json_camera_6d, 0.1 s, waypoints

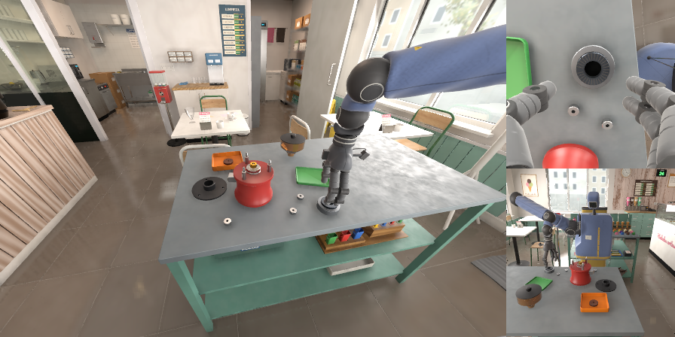R 269 72 603, 0 83 56, -12 56 -82, 93, tips 0 -58 176, 15 57 178, -15 57 178. Camera 1335, 0 -82 -57
{"arm": {"position": [0.269, 0.072, 0.603], "rotation": [0.992, 0.066, -0.104, -0.123, 0.560, -0.820], "gripper": 0.093, "thumb": [0.000, -0.058, 0.176], "index": [0.015, 0.057, 0.178], "middle": [-0.015, 0.057, 0.178]}}

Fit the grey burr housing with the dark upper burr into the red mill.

{"arm": {"position": [0.287, 0.093, 0.612], "rotation": [0.998, -0.041, 0.043, 0.058, 0.561, -0.826], "gripper": 0.093, "thumb": [0.000, -0.058, 0.176], "index": [0.015, 0.057, 0.178], "middle": [-0.015, 0.058, 0.178]}}
